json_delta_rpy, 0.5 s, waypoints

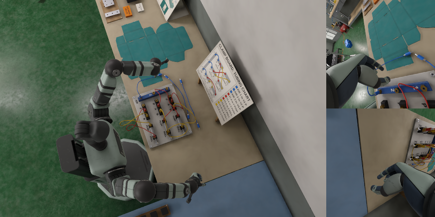R 496 -344 940, 64 -38 -67, -18 78 -60, 13, tips 13 22 105, 13 58 106, 5 36 62, -8 34 56. L 452 383 966, 10 -28 -96, 46 -84 29, 13, tips 13 -22 104, 12 -57 105, 5 -37 62, -8 -34 56. Base. Camera 315 -369 2408, 8 33 -94, 94 -33 -4

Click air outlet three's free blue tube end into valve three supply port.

{"right": {"position": {"x": 0.2, "y": 0.1, "z": -0.2}, "thumb": {"thumb_x": 0.0, "thumb_y": 0.2, "thumb_z": -0.3}, "index": {"index_x": -0.8, "index_y": -0.1, "index_z": 0.4}, "middle": {"middle_x": 0.0, "middle_y": -0.2, "middle_z": -0.8}, "ring": {"ring_x": 0.0, "ring_y": 0.7, "ring_z": 0.3}}, "left": {"position": {"x": 16.2, "y": 12.5, "z": -14.0}, "rotation": {"roll": 1.2, "pitch": -1.7, "yaw": 2.4}, "thumb": {"thumb_x": 0.2, "thumb_y": 0.6, "thumb_z": 0.2}, "index": {"index_x": -0.2, "index_y": 0.2, "index_z": -0.1}, "middle": {"middle_x": 0.0, "middle_y": 0.1, "middle_z": 0.1}, "ring": {"ring_x": 0.0, "ring_y": -0.1, "ring_z": 0.0}}, "base": {"forward": 0.0, "left": -0.1, "turn_left": 0.0}}
